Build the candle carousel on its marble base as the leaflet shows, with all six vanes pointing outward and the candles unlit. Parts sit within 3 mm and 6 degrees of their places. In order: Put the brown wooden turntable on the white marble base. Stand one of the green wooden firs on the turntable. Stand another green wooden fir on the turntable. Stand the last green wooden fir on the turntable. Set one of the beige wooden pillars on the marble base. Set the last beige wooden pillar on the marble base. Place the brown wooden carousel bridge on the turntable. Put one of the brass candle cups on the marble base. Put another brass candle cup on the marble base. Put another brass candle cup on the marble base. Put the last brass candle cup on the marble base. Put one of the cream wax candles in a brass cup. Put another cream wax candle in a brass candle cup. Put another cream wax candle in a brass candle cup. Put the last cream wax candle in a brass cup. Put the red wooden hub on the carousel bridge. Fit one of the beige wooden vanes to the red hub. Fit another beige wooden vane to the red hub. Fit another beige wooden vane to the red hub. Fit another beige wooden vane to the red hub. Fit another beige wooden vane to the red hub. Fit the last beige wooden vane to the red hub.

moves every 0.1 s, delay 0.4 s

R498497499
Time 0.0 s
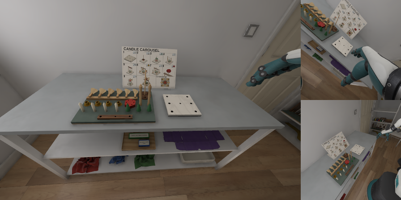C539 R577532299500600500476500597096t515488623i521606624m504606625r487607622l472604602e623529222 E486523

hold
Ri501500500r500489501l500498501
Ri502500500m501500500r500458494l502476507
Ri502500500m502500500r502437467l506446496
Rm502500500r503449447l507439468
Rr502477457l505461455
Rl501489465
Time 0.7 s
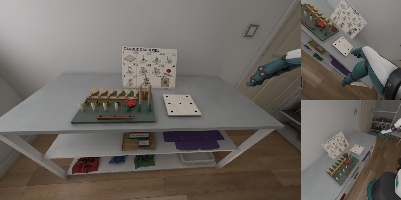C539 R577532299500600500476500597096t515488623i521606624m504606625r487604622l472604603e623529222 E486523

Rr500500496l500500486
Rr500500498l500502495
R499495499r500500498l500501497e502503504
R499491498r500500498e502499503
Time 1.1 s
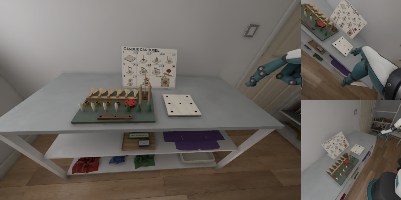C539 R577532299500600500476500597096t515488623i523606624m506606625r490540572l479537570e623529222 E486523

R499485497501500500500r500500498l501500498e503492502
R498480497r500500498e503485500
R498476498e502476497
R498473499r500501499e499465491
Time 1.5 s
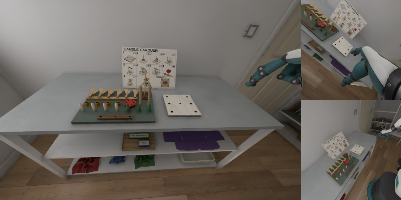C539 R577532300500600500476500597096t515488623i523606624m506606625r490540569l478539561e623529222 E486523

R498470499r500501499e494456483
R498472499e496463489
R497474500e500471495
R498476501e503477500
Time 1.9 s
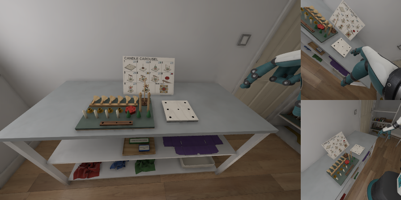C537 R576533303499600501476499597096t515488623i523606624m506606625r490540567l479539560e622529224 E486523

R499476500e503477500
R498477500e503477499
R497476500e501474497
R497476500e501474497
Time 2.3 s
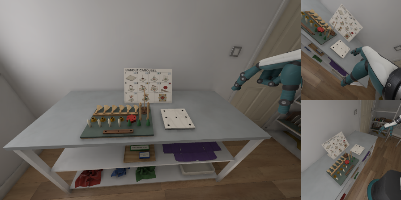C533 R574535311499600501475499597096t515488623i523606624m506606625r490540566l479539560e618525226 E486523

R498474500e499471496
R498476501e501475499
R498477501e501475499
R498477501e500475499
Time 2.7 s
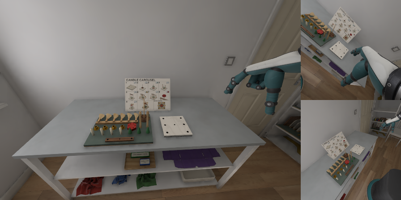C531 R572537316499600501475499597096t515488623i523606624m506606625r490540566l479539560e616522229 E486523

R498478501e501477499
R498479501e502479500
R498478501e501478500
R498478501e501478500
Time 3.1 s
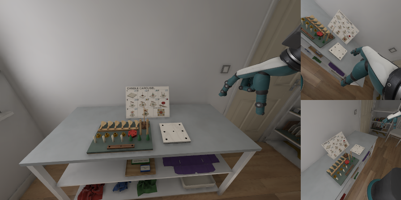C528 R570539322499600501475499597096t515488623i523606624m506606625r490540566l479539560e613521232 E486523

R498479501e502479501
R498479501e501479500
R498480501e502481501
R497484501e507488505
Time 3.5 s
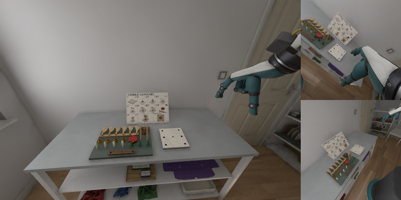C527 R569540326500600501475499597096t515488623i523606624m506606625r490540566l479539560e611518234 E486523

R497490501e510497508
R498495501499500500500e507501507
hold
hold
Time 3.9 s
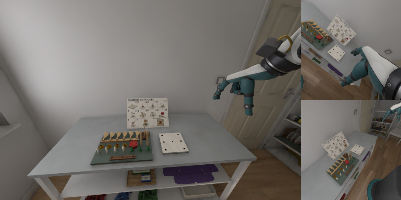C525 R569541330500600501475499597096t515488623i523606624m506606625r490540566l479539560e609517236 E486523

R498498501
hold
E499501
E486514
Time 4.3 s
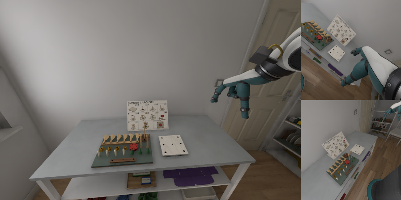C525 R568544331499600500475500597096t515488623i523606624m506606625r490540566l479539560e611519239 E486523

E460540
E434567
E422579
E432569
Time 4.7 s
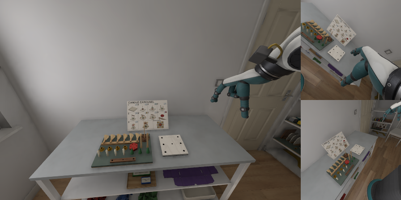C525 R568544331499600500475500597096t515488623i523606624m506606625r490540566l479539560e611518239 E486523

hold
hold
hold
hold
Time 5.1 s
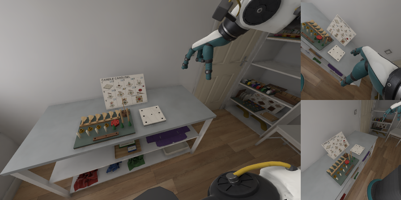C538 R543539345499600500454500589096t515488623i523606624m506606625r490540566l479539560e605513265 E473536

hold
hold
hold
B502502502
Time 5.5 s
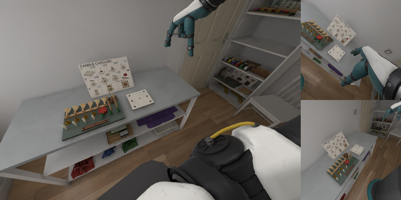C546 R525536351500600500441500581096t515488623i523606624m506606625r490540566l479539560e598510281 E464545

B509508511
B519519525
B528529538
B535537547
B538540551
B538540551
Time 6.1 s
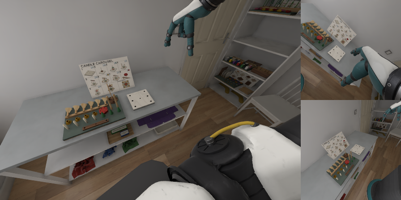C546 R525535351499600500441499581096t515488623i523606624m506606625r490540566l479539560e596510282 E464545

R502495498 B534535545
B526527535
B515516522
hold
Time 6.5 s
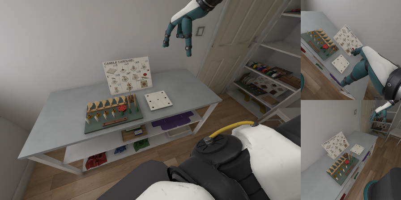C546 R524536351500600499441501581096t515488623i523606624m506606625r490540566l479539560e597507280 E464545

hold
hold
hold
hold
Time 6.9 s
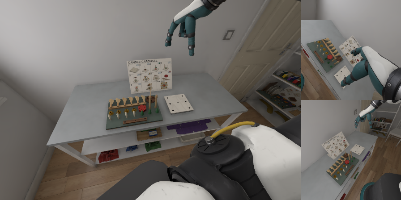C547 R526535351500600499441501581096t515488623i523606624m506606625r490540566l479539560e602511281 E464545

hold
hold
hold
hold
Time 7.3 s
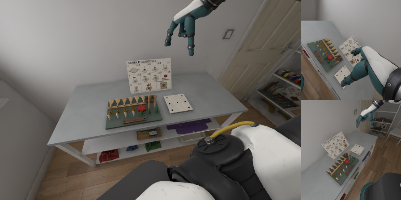C546 R525535352499600500441499581096t515488623i523606624m506606625r490540566l479539560e597510282 E464545

hold
hold
R497498500
R498498502
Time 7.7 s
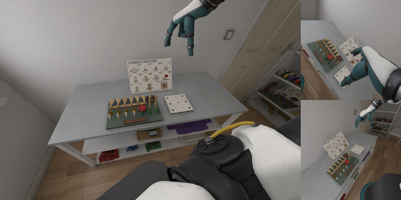C546 R525535351500600500441500581096t515488623i523606624m506606625r490540566l479539560e599509281 E464545

R499496505501499501500
R501495508503499501500
R503495512504499502500
R504495515504498502500
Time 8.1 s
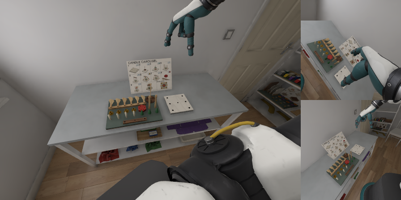C546 R525535351500600500441500581096t515488623i523606624m506606625r490540566l479539560e598509281 E464545

R504494518504498502500
R505494521505499502500
R507495524506499503500
R508496527506499503500
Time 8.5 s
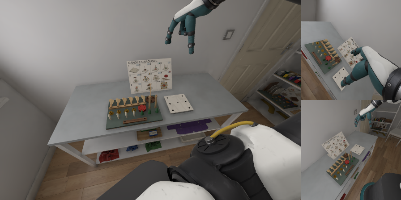C546 R526534355498600503440496580096t515488623i523606624m506606625r490540566l479539560e600514284 E464545

R509498530506499503500
R510501531506500503500
R510504533505500503500
R510508534505501503500
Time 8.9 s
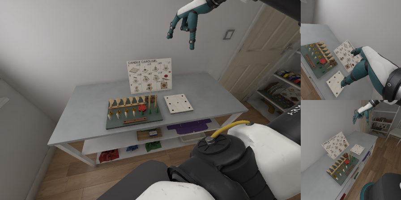C546 R529533364493599510439488578096t515488623i523606624m506606625r490540566l479539560e601522291 E464545

R510512535505501503500
R507517536504501503500e484541529
R506521536502502501500e483535522
R503525534501503501500e479536524
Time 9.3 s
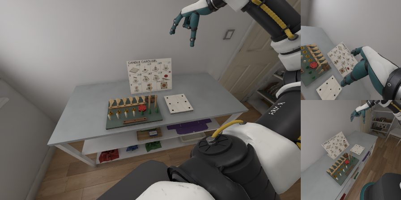C546 R534534378488598518439479576096t515488623i523606624m506606625r490540566l479539560e600534300 E464545

R500528533e475537523
R497534531499502500500
R493537528498502499500
R488539525498501498500
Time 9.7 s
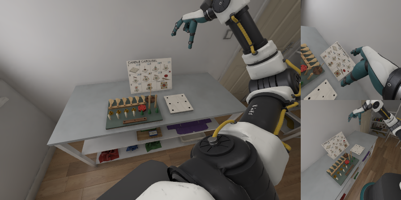C546 R538541393485596523441473576096t515488623i523606624m506606625r490540566l479539560e594552312 E464545

R485540521497500498500
R482540517496500497500
R479540514495500497500
R476539510495499496500
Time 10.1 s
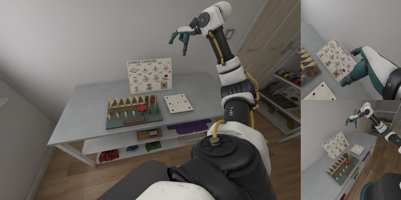C546 R537556407485596522444473578096t515488623i523606624m506606625r490540566l479539560e582568322 E464545

R474537506495498496500
R473534503496498496500
R474530501496497496500
R476527499496497496500
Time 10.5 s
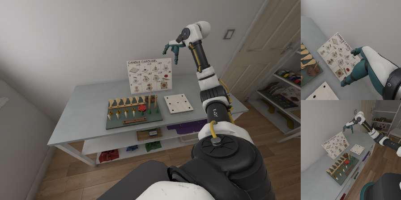C546 R530575416488598515443480580096t515488623i523606624m506606625r490540566l479539560e566580328 E464545

R477524497496497496500
R479520496496497497500
R481515496497498497500
R484511496498498498500
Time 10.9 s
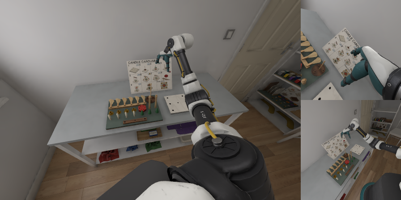C546 R519591418493599508439490579096t515488623i523606624m506606625r490540566l479539560e552588330 E464545

R488508496499498498500
R493505497499499499500
R496501497
hold
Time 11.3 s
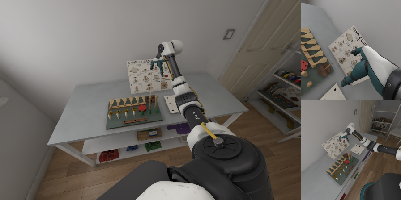C546 R511600417497600502436497577096t515488623i523606624m506606625r490540566l479539560e542591330 E464545

R500498498
hold
hold
hold
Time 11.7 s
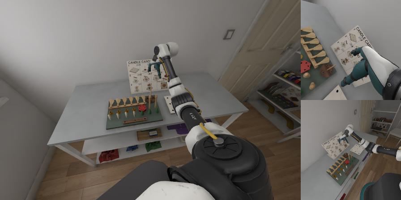C546 R507604416500600500434500575096t515488623i523606624m506606625r490540566l479539560e538593330 E464545

hold
R500496497
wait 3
R501510499t500506501i500491501m500493500
R503525500t500512501i500485501m500488500
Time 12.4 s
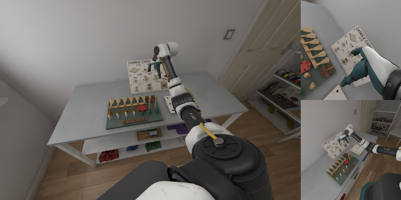C546 R507604416500600500434500575096t515488623i523606624m506606625r490540566l479539560e539593330 E464545

R504540502500500499500t500513501i501486501m500488500
R505549503t500513500i501489500m500488500
R502555501t500512500i500489500m500488500
R499557498t500513500i500490500m500488500
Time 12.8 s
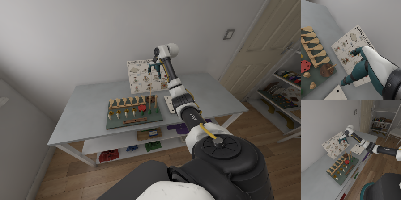C546 R507605416500600500434500575096t515489623i523603625m506605625r490540566l479539560e539593330 E464545

R497556496t500513500i500489500m500488500
R496555495t500511500i500488500m500488500
R496547495t500510500i500494500m500489500
R496538495t500503500i500494500m500495500
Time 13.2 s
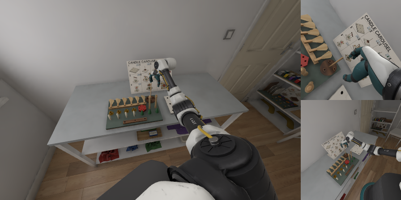C546 R509630417500600499434501575062t515508624i524583626m506586625r490540566l479539560e541600325 E464545

R498523497t500502500m500496500
R499510498t500499500i500498500m500499500
R500502499t500506499i499497499m500496499r500500499l500500499
R500501498t500503500i500500499m500499500l500499500
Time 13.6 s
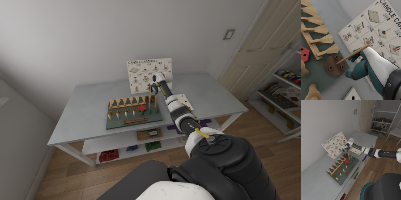C546 R507650416500600499434501575038t515520624i524572626m506573625r490540566l479539560e539607321 E464545

Rt500505499i500498499m500498499l500499500
Rt500499500i500501500m500501500l500500501
Rt500499500
hold
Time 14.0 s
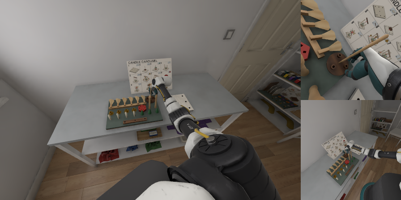C546 R507658415501600500434501575030t515524624i523568625m506569625r490540566l479539559e537608320 E464545

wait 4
R500503497
R499507496
R499508496
R500505498
R500503499
R499501499
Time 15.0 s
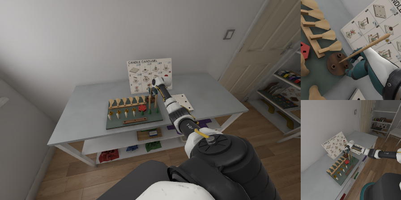C546 R507659415500600500434500575029t515525624i523569625m506569625r490540566l479539560e537608319 E464545

hold
hold
R500498498t500504500i500497500m500496500
hold
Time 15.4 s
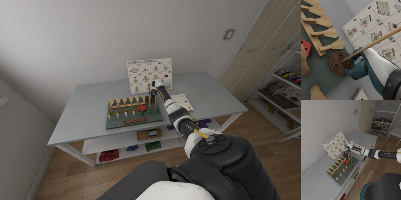C546 R507662415500600500434500575029t515525624i523569625m506569625r490540566l479539560e536609319 E464545

R500498498i500497500m500496500
Rt500504500i500497500m500496500
Ri500497500m500496500
Rt500503500i500497500m500496500
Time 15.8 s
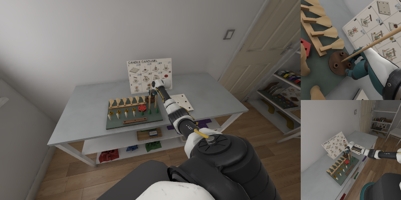C546 R507662415500600500434500575026t515526624i523567625m506567625r490540566l479539560e536609319 E464545

Rt500504500i500497500m500496500
Ri500497500m500496500
Rt500504500i500497500m500496500
Rt500504500i500496500m500496500
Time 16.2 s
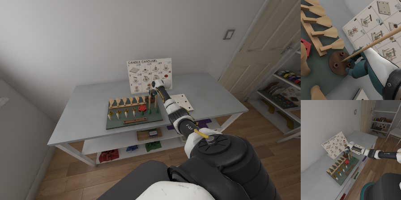C546 R507662415501600500434501575019t515529624i523564625m506563625r490540566l479539560e536609319 E464545

Rt500504500m500496500
Rt500501500i500501500m501500500
Rt500507497i500498499m500497498l500500499
Rt501515495i499494498m500494497r500500497l501500497
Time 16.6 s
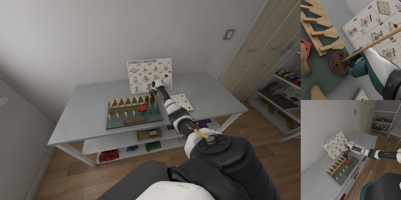C546 R507662415501600500434501575011t515533624i523560625m506558625r490540566l479539560e536609319 E464545

R500498498500500501500t501517494i499492497m499492496
R500494499499500502500t501512496i499494498m500494497r500500497l501501497
R500490499498500503500t501512496i499494498r500500497l501500497
R500485499499500503500m500494497
R502481498t501513496i498493498r500500497l500500498
R509473497m499493497r500501497l500500498
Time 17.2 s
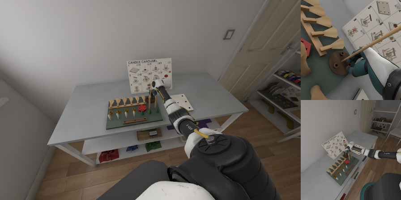C546 R507662415500600499434500575006t515536624i524559625m506556625r490540563l479539557e537609319 E464545

R518466496l500500498
R534465493500500499500t501514495i499492497r500501498l500501498
R547468491r500501498
R557476489500501499500t501516494i498490496m500492496l500501499
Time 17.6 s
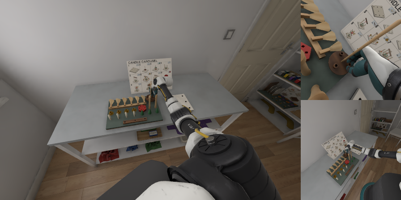C546 R508656414496600498434499575007t516536624i524559625m506556625r490540560l479540554e539608319 E464545

R561485488t501517494r499501499l500501499
R562495489500501499500r499501499
R561503490501501499500l500501499
R560513491501501499500r500501499
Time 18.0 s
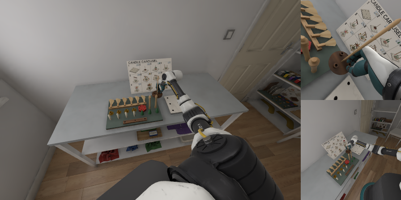C546 R524643412498600498435500576006t516536624i524559625m506556625r490541557l478541552e554605318 E464545

R556520492
R544526493500501499500
R528528495
R512520497
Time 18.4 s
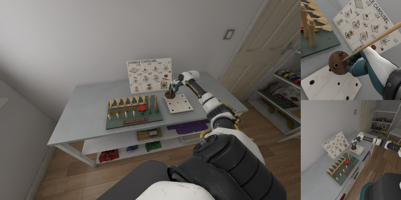C546 R547642409499600499436500577006t516536624i524559625m506556625r490542556l478542551e579594313 E464545

R502510498
R499503498
R499501498
hold
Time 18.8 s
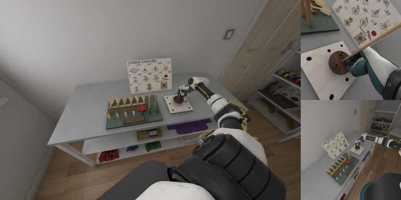C546 R567655406500600499437500577006t516536624i524559625m506556625r490543556l478542551e584590310 E464545

hold
hold
hold
hold
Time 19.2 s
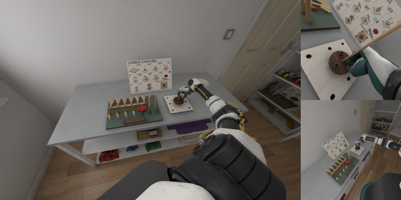C546 R567657406500600499437501577006t516536624i524559625m506556625r490543556l478542551e583592310 E464545

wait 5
R499499499500502501500
R500500499500503502500
R500502498
R500502498
R500503498t500517493
R500503499
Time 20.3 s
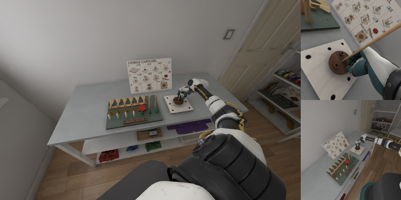C546 R567657407499600499438500578006t516536624i524559625m506556625r490543556l478542551e582593310 E464545

R499504499500501500500
R499503498
R499501498
hold
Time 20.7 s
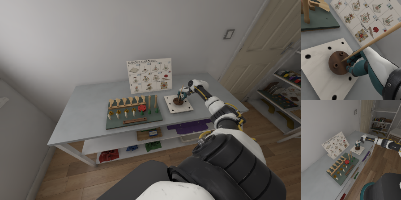C546 R568659406498600499439500579006t516536624i524559625m506556625r490543556l478542551e582594310 E464545

hold
hold
R499499498
R500501498
